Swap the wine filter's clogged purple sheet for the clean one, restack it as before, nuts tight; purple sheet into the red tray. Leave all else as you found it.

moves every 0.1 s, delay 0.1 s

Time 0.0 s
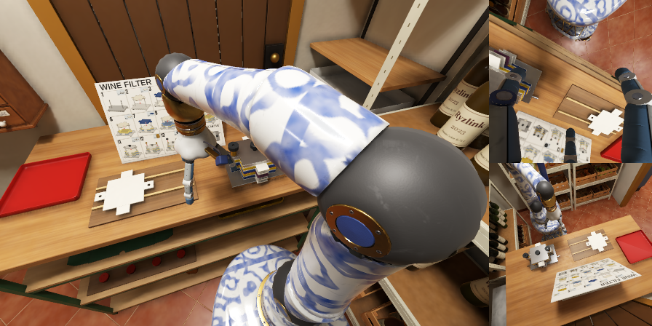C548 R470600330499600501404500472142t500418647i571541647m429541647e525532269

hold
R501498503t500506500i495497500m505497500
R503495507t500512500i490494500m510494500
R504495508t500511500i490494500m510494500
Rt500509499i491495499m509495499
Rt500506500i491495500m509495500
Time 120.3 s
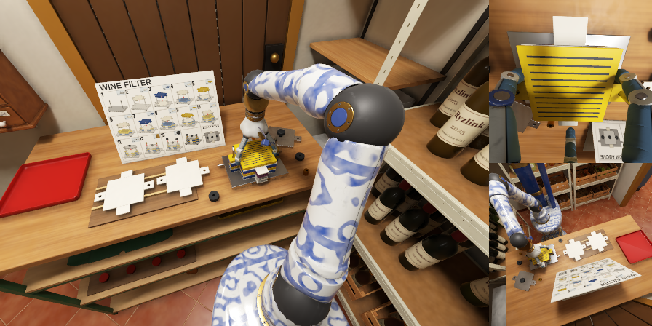C548 R505627380497600503402497518141t500418645i566539646m434538647e539542307

Ri503501501m510494500
Rm511494500
Rm511494500
Rm511494500
Rt500513505i495497502m503498501
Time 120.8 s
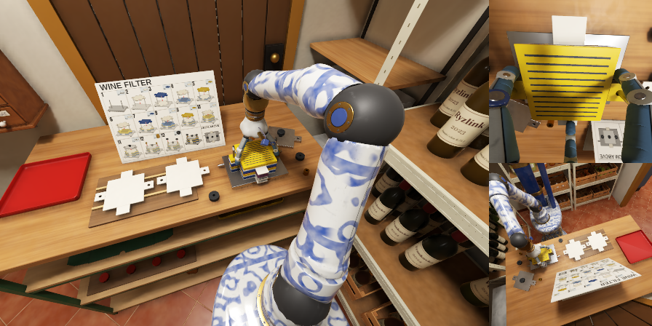C548 R505626380497600503402497518134t500411643i569539647m451529646e539542307

Rt500521506i485492503m509494500
Rt500512503i497498500m500499500
Rt500506502i497497501m505497500
Rt500511504i488491504m514491499
Rt500518505i478485505m522487497
Rt500520504i477485504m522487496
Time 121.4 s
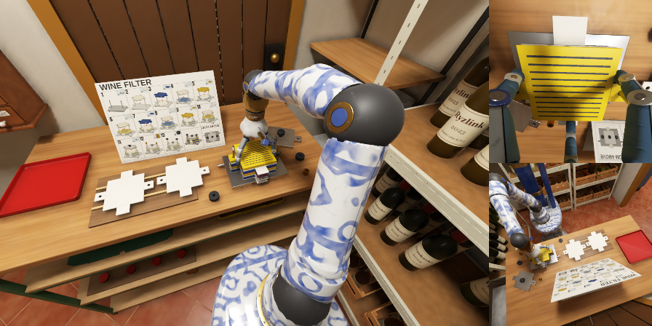C548 R505626380498600503402497518122t500420646i565538648m455527647e539542307

Rt500520504
R500498500
R500491500
R500481500
R500471500
R500465500
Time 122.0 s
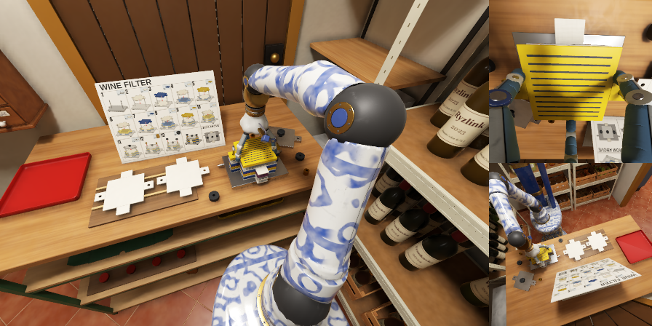C548 R505620380497600504402497518122t500420646i565539648m456527647e538541305

R499462499
R495463499
R479469496
R462479492
R450489490500501499500
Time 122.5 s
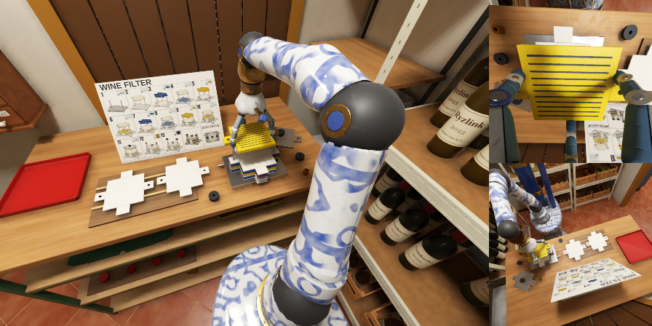C548 R497603378497600504402497518122t500420646i565539648m456527647e534539303

R446496489
R445500488
R445500488e483508516
R445500488
R446500489
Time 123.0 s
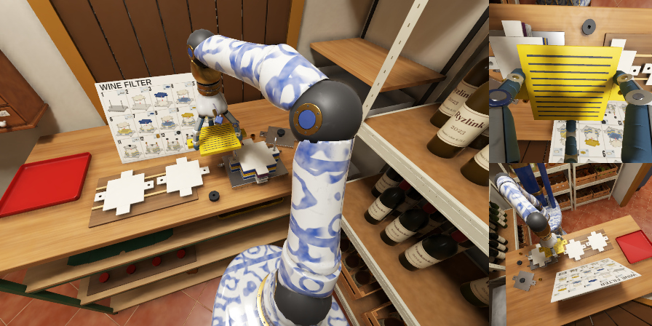C548 R468602372498600503402498519122t500420646i565539648m456527647e524543310

R446504489500500500500
R448511489t500519504m521489496
R457526491
R467539493
R478548495
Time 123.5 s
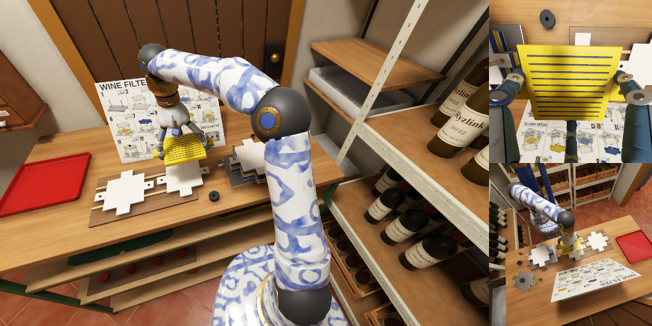C548 R444612367499600503402498519122t500421646i565539647m456528647e511549317

R486552497
R493551498500500500500
R498547500e499511513
R500533499
R501519499t500513503i483489504m515490498
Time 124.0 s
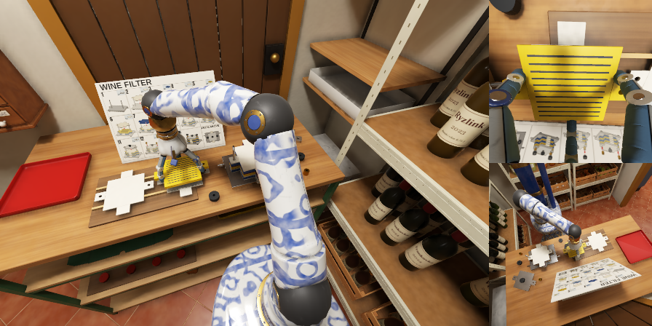C548 R440637366499600503402499519122t500421646i565539647m457528647e508555323

R501508500t500504502i495496502m505497500
R501503501t500499500i501500500m499500500
Rt500499500i501501500m499501500
Rt500499500i501501501m498501500
Rt500498500i501501501m498501500
